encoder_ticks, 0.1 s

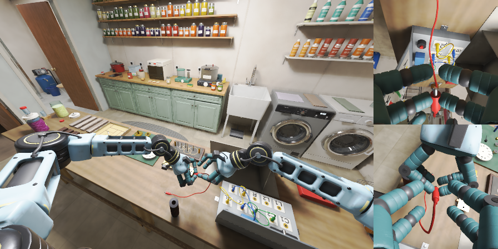R joints 75 36 -84 102 -74 49 -146, 441 54 284, -6 74 -67, 94 27 21, 27, tips 19 -22 131, 19 22 131, -19 22 131, -19 -22 131. L joints 83 58 -101 113 -78 43 53, 441 90 220, 8 -60 -79, 99 13 0, 4, tips 19 10 109, 19 -10 109, -19 -11 109, -19 11 109. Torso joints 873. Base. Camera 138 27 729, 77 25 -59, 30 -95 0
2902,2457,1090,3210,1203,2610,382,27,19,-22,131,19,22,131,-19,22,131,-19,-22,131,2994,2708,895,3337,1158,2541,2647,4,19,10,109,19,-10,109,-19,-11,109,-19,11,109,873,0,0,2048

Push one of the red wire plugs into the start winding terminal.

2886,2434,1084,3194,1196,2591,379,27,19,-22,131,19,22,131,-19,23,131,-19,-22,131,2994,2708,895,3337,1159,2541,2646,4,19,10,109,19,-10,109,-19,-2,104,-19,3,104,873,0,0,2048
